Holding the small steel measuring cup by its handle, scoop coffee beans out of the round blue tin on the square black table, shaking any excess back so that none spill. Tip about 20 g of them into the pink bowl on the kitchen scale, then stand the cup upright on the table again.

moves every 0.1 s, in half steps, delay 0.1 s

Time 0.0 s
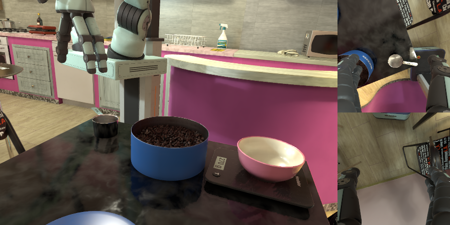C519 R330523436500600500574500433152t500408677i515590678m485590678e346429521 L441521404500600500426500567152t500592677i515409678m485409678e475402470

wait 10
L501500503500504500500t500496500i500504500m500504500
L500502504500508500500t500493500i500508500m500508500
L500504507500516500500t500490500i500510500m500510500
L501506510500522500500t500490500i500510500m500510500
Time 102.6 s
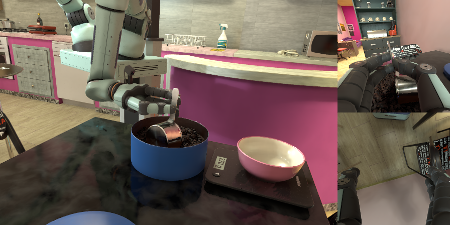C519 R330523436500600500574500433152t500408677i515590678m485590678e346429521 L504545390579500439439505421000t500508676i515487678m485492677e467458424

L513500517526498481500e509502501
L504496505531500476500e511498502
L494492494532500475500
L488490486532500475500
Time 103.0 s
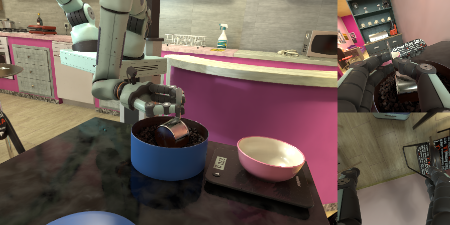C519 R330523436500600500574500433152t500408677i515590678m485590678e346430521 L506545392580500439442528424000t500508676i515487678m485492678e468458424

L483486478531500476500e514492504
L482482475530500478500
L481470474523500481500
L479458473515502486500
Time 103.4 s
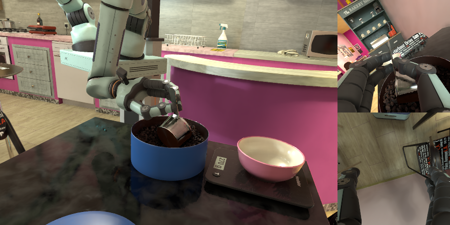C519 R331523436500600500574500433152t500408677i515590678m485590678e346429521 L503542389580500440448550431000t500508676i515488677m485491678e470457425

L477454472509502494500e514464515
L476460469
L474474466499500502500
L476486469496500502500
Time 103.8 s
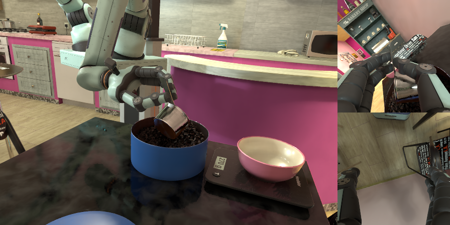C519 R331523436500600500574500433152t500408677i515590678m485590678e346430521 L498534383580500439451559436000t500508676i515488677m485491678e472450427

L501492503493500503500
L524492531493502503500e509488505
L505492508495502504500e507492504
L476492469495500504500e498502499
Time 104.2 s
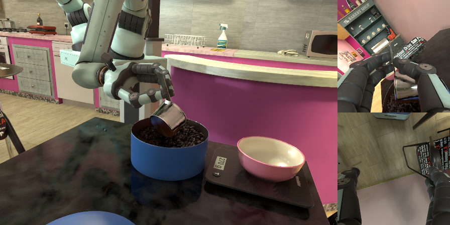C519 R330523437500600500574500433152t500408677i515590678m485590678e346429521 L499531383579500439449555434000t500508676i515488677m485491678e472447428

L488494486495498504500e497500501
L517494522495500504500e506490506
L506492506495500504500e502494504
L478492470495500504500t500473485i500525487m500523488e494504499
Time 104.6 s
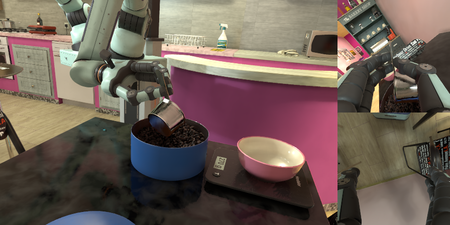C519 R330523436500600500574500433152t500408677i515590678m485590678e346429521 L497530381580500439448551432000t500508676i515489677m485491678e472447429

L488494486495500504500e495498501
L517494526495500504500e503488507
L514492523e504492505
L494496491e498502499
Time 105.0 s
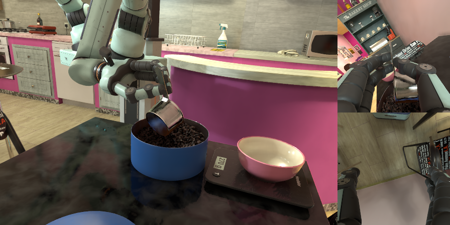C519 R330523436500600500574500433152t500408677i515590678m485590678e346430521 L497529380580500439447547430000t500508676i515489677m485491678e471446429

L486502480e495506497
L494500491e497504498
Le500502500
hold
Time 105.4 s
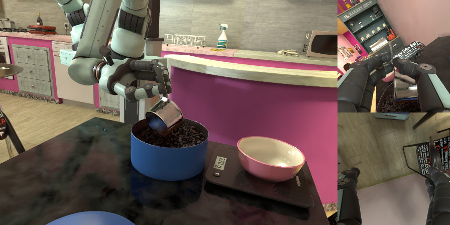C519 R330523436500600500574500433152t500408677i515590678m485590678e346429521 L495529379580500440447547430000t500508676i515489677m485491678e471446429

hold
hold
hold
hold
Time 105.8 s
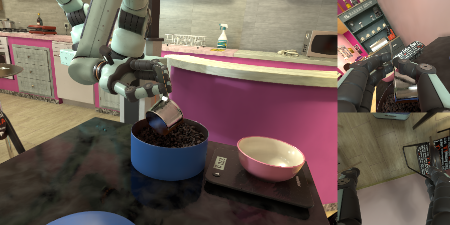C519 R330523436500600500574500433152t500408677i515590678m485590678e346429521 L496529379580500440446547430000t500508676i515489677m485491678e471446429

L498498499502500497500
L498494496505500496500
L496490491510500492500
L499486486516498489500
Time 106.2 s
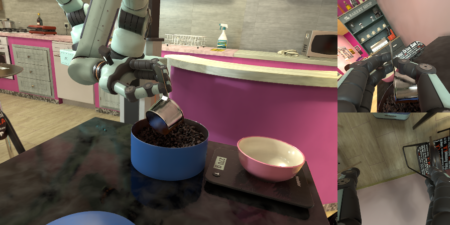C519 R330523436500600500574500433152t500408677i515590678m485590678e346429521 L495528379580500439447549431000t500508676i515489677m485491678e471446429

L514484476523496486500
L534480467525494485500e548494510
L558482458524492487500e564496513
L579486454521490492500e568498515
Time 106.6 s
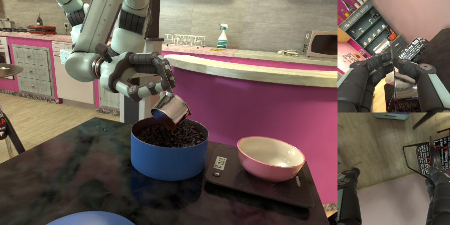C519 R330523436500600500574500433152t500408677i515590678m485590678e346429521 L500525373582502443456566439000t500508676i515489677m485491678e480444431

L591490454515492495500e562500517
L593492458508494498500e554504514
L594496461503494499500e549508511
L594498464497492501500e546512509
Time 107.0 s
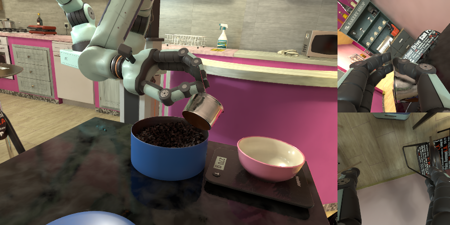C519 R331523436500600500574500433152t500408677i515590678m485590678e346430521 L516523364585504448462572442000t500508676i515489677m485491678e489445433

L595502466493492503500e541516509
L596504469489494507500e539516509
L590506475484494511500e537516508
L583508482477494514500e535516507
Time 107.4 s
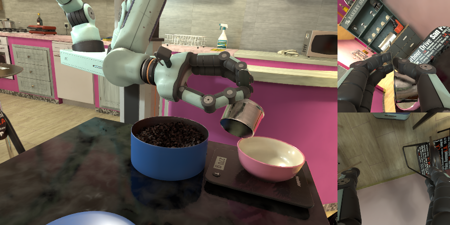C519 R331523436500600500574500433152t500408677i515590678m485590678e346430521 L537523357588503454464569437000t500508676i515489677m485491678e498448435

L561510495471496517500e528512508
L541510506468498518500e521506508
L522506513468500518500e516500508
L516504517469500516500
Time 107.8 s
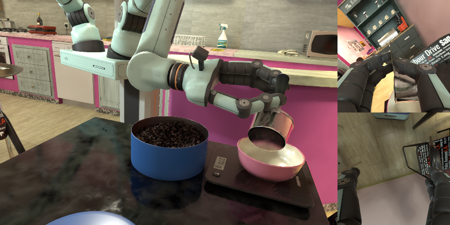C519 R331523436500600500574500433152t500408677i515590678m485590678e346430521 L550525355590505456460551424000t500508676i515489677m485491678e504451437

L511504516473500514500
L510504515479500511500
L505502510486500508500
L503500507491500504500
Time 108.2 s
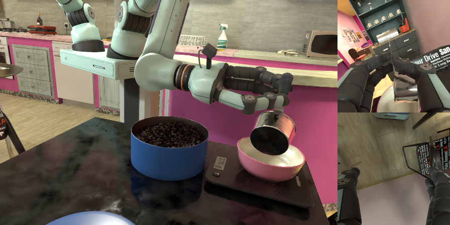C519 R331523436500600500574500433152t500408677i515590678m485590678e346429521 L553526358589505455456531416000t500508676i515489677m485491678e506450438

hold
L499500502
hold
hold
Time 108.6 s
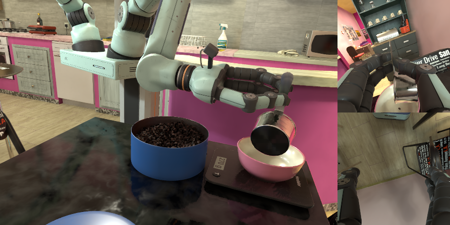C519 R331523436500600500574500433152t500408677i515590678m485590678e346429521 L554527359589505455455527415000t500508676i515489677m485491678e507450438

hold
hold
hold
L491498483499500502500
L487500476496500502500
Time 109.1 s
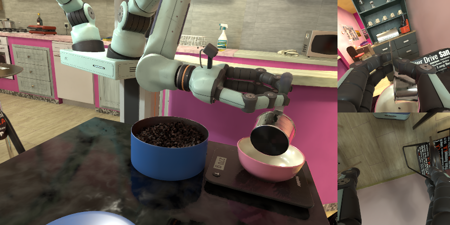C519 R331523436500600500574500433152t500408677i515590678m485590678e346429521 L553527359589505455456527415000t500508676i515489677m485491678e506450438

L504500512493500503500
L527500552493500503500e522480522
L511498521495500501500e513496510
L482500468496500502500t500474485m500524487
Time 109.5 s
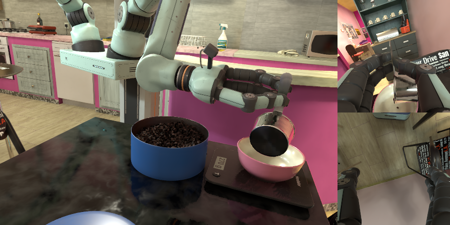C519 R330523436500600500574500433152t500408677i515590678m485590678e346429521 L555527362589505455455523414000t500508676i515489677m485491678e507449439

L491504488495498504500
L520500540493498503500
L512496519495500501500
L485498467496500502500
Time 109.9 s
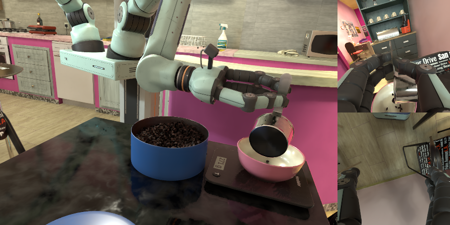C519 R330523436500600500574500433152t500408677i515590678m485590678e346430521 L555527362589505455455519413000t500508676i515489677m485491678e507449440

L491504488495500504500e503504499
L518502539493500503500e519484519
L511496521e509494508
L484500469496500502500e491516488
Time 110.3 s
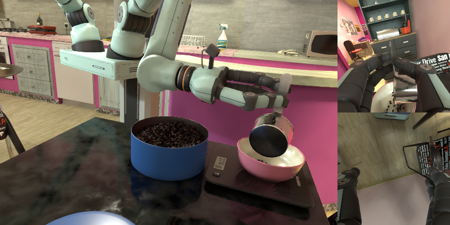C519 R330523436500600500574500433152t500408677i515590678m485590678e346430521 L555527363589505455455515412000t500508676i515489677m485491678e508449440

L491506488495500504500e499506497
L520502540
L518492532504500498500
L491494483510500495500
